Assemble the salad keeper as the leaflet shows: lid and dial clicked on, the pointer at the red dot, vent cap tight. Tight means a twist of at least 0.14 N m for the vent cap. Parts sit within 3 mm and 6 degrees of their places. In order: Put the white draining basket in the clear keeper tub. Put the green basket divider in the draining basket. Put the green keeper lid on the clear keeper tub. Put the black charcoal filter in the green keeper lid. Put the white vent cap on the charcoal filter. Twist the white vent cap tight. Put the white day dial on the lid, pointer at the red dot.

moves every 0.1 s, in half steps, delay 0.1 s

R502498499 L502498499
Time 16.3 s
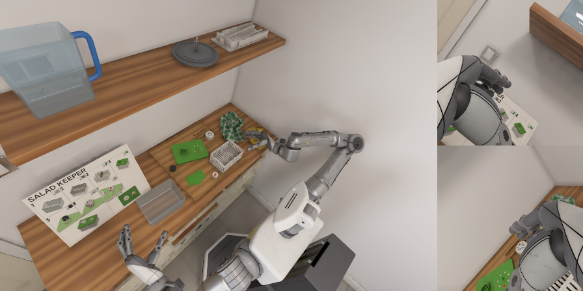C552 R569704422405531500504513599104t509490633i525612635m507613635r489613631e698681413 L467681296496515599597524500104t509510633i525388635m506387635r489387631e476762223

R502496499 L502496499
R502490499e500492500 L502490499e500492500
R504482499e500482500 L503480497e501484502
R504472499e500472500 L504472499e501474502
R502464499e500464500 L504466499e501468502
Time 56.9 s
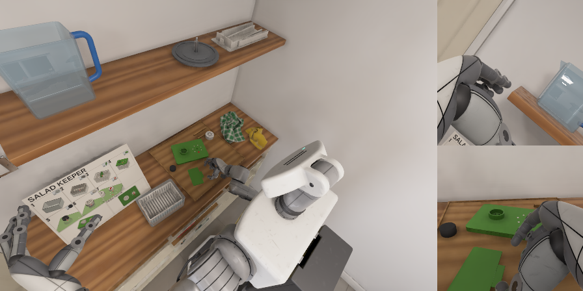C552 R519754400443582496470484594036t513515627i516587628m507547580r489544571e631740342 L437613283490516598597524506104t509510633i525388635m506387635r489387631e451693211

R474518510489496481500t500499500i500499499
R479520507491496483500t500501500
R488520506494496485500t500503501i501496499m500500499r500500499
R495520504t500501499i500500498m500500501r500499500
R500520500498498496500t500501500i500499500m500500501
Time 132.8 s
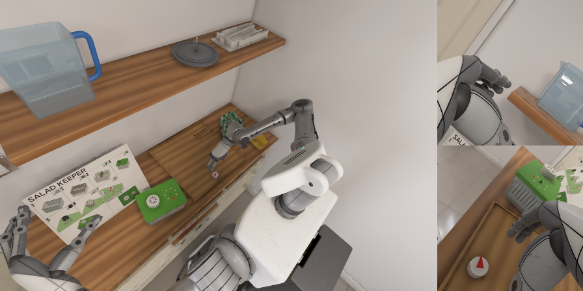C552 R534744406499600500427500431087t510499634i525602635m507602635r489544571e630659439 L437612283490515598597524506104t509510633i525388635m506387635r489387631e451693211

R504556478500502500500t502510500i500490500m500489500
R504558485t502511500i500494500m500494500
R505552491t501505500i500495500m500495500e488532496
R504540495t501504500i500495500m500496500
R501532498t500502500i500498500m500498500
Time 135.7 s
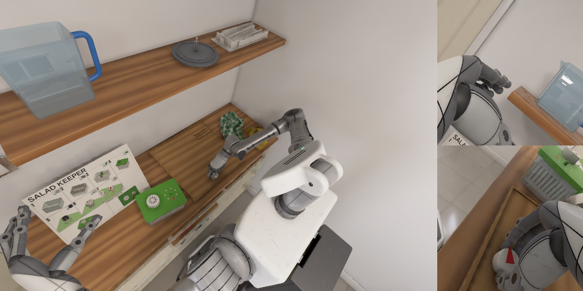C552 R534765401500600500427500432029t515528634i526573635m507574635r489544569e626673437 L437613283490515598597524506104t509510633i525388635m506387635r489387631e451693211

Rt501515496i499491498m500491497r500500497
Rt500512497i499492498m500493498r500500497
Rt500513497i499493499r500500497
Rt500513497i499494499r500501497
R501488498t500514497r500501497
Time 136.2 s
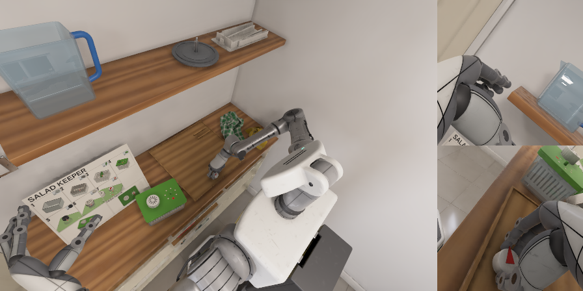C552 R534765401500600500427500432029t515528634i526572635m507573635r489544564e626673437 L437612283490515598597524506104t509510633i525388635m506387635r489387631e451693211

R501468498t500514497
R500446497500498500500t500514497r500501498
R493432492500492500500t500514496
R481426482500484500500t500515496i499493498r500501499
R462420471498476499500t501517496i498492498m500492498r500501499
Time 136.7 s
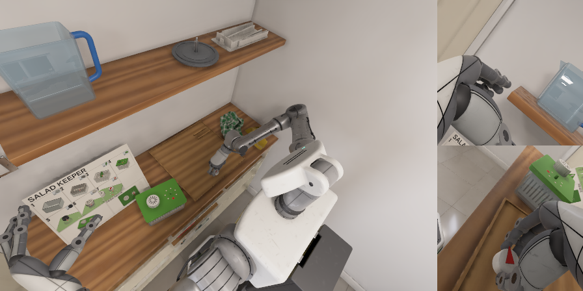C552 R533753400500600500430500429028t515528634i526572635m507573635r489545561e627667439 L438612283490515598597524506104t509510633i525388635m506387635r489387631e451693211

R447422461498470499500t501519495i498491498
R434432451498466499500t501520494i498490497m500491497
R429446445500464500500t501520494
R424454441500464500500t500516496i499492498m500492498
R423464440500464500500t501519495i499491498m499491497
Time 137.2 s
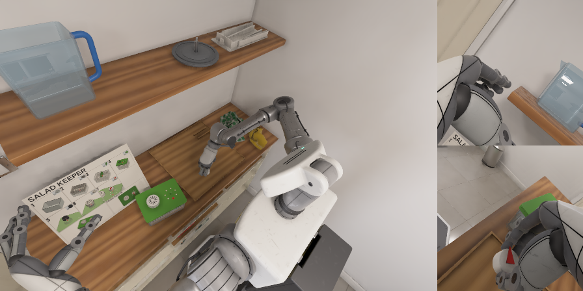C552 R517736389500600500454500411028t515528634i525572635m507573635r489546560e607661443 L437613283490516598597524506104t509510633i525388635m506387635r489387631e451693211

R422472437498464499500t501520495e372504489
R421478439498464499500t501520494e371500481
R421484439500464500500t500519494i499490497
R423490440500464503500t500519494
R424494441499464502500t500519494
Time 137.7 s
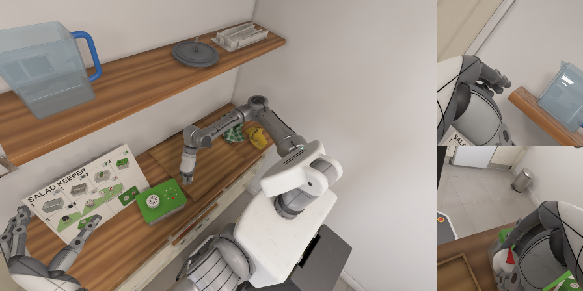C552 R494730372501600500486500401028t515528634i526572635m506573635r489546560e573662439 L437613283490516598597524506104t509510633i525388635m506387635r489387631e451693211

R429498445500466500500t500520495
R436502448502468501500t500520495
R449506458500472503500t500520495e419506448
R466506471500478503500t500520494
R484504488502488501500t500520494
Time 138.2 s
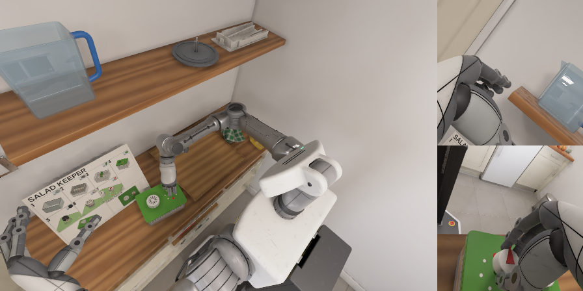C552 R477731359501600500516500401028t515528634i526572635m506573635r489546560e546666426 L437613283490516598597524506104t509510633i525388635m506387635r489387631e451693211

Rt500520494
R503498500t499516495i499492498m500492497
R503498500499500502500t499513497i499494499m500494498
Rt499513497
Rt499514497
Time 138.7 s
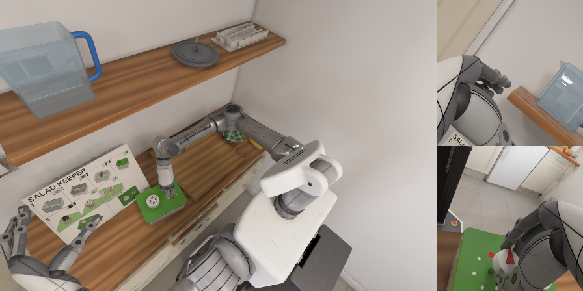C552 R475731358501600500520500402028t515528634i526572635m507573635r489546560e542666423 L437612283490515598597524506104t509510633i525388635m506387635r489387631e451692211

R504504501500502503500t499514496
R506516502499504504500t499514496
R509524502499504504500t499514496
R507526501499502504500t499514496
R503524500t499514497
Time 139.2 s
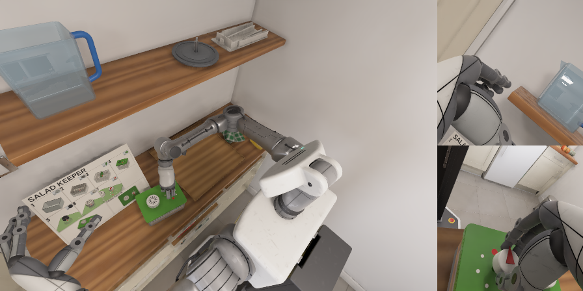C552 R476735358498600499518500402028t515528634i526572635m507573635r489546560e544668423 L437613283490515598597524506104t509510633i525388635m506387635r489387631e451693211

R501522498t499514497
R503518500t498514497
R504516501t498514496
R503512500t498514496
R503504500t498514496
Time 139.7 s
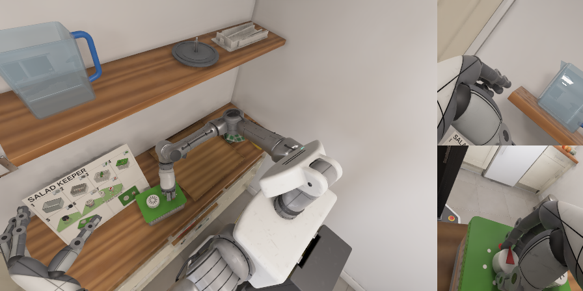C552 R476741358498600499518500402028t515528634i526572635m507573635r489546560e544672423 L437613283490515598597524506104t509510633i525388635m506387635r489387631e451693211

Rt498513497
Rt498513497
Rt498513497m500494498
Rt499507499i499497499m500497499
R503500500t500501500i500500501m499500500
Rt500499500i500501500m500501500
hold
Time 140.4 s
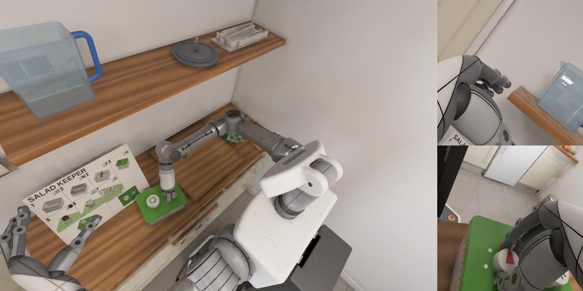C552 R476741358497600499518500402030t515527634i526573636m506574635r489546560e544673422 L437613283490515598597524506104t509510633i525388635m506387635r489387631e451693211

R502490501t500499500i500501500m500501500
R502470501i500502500m500501500e495480504
R506458499500500503500t499495500i500505500m500505500r500500501e501472511
R511460499501500508500t499492500i500510499m500508500r500498505
R520460500502500517500t498489500i500512499m500511500r500499506
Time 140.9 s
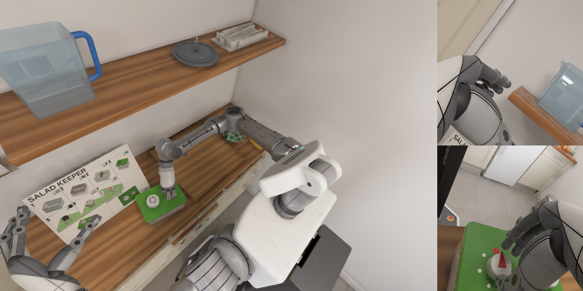C552 R476736358497600499518500402035t514525634i526577636m506576635r489546560e545669424 L437613283490515598597524506104t509510633i525388635m506387635r489387631e451693211

R530454503503500525500t498489500i500511500m500511500r500499506
R536440503502500530500t499491500i500508500m500509500r500499506
R539424502502500530500t499495500
R534412501502500527500r500499503
R527408501502500524500e540452526
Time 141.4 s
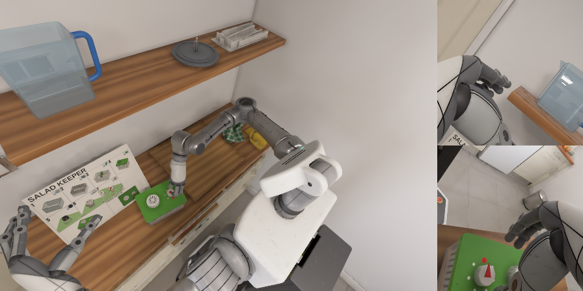C552 R483719359472596503516508402065t512510634i526592635m506591635r489544570e557662433 L437612283490515598597524506104t509510633i525388635m506387635r489387631e450693211

R520410500501500518500r500500501
R516414499500500513500
R513428500501498508500
R507446501501498506500
R504468501
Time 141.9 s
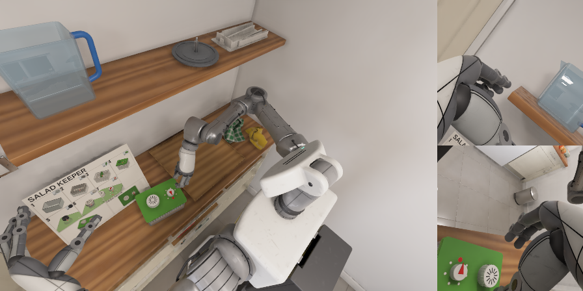C552 R486697359458591504515511402066t512510634i526592635m506592635r489544571e566650439 L437613283490515598597524506104t509510633i525388635m506387635r489387631e451693211

R504486501
hold
hold
hold
hold
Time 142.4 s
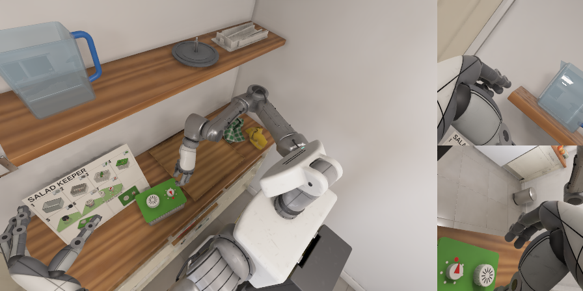C552 R486694359458591504515511402066t512510634i526592635m506592635r489544571e566648439 L437613283490515598597524506104t509510633i525388635m506387635r489387631e451693211

hold
hold
hold
hold
hold
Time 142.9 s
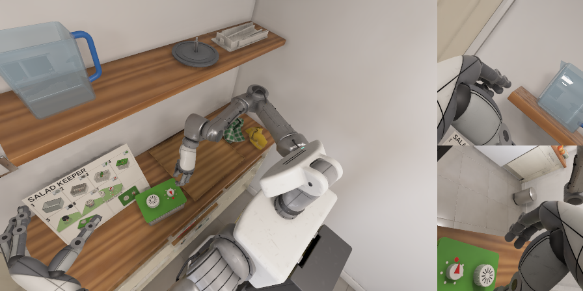C552 R486694359458591504515511402066t512510634i526592635m506592635r489544571e566648439 L437613283490515598597524506104t509510633i525388635m506387635r489387631e451693211

done
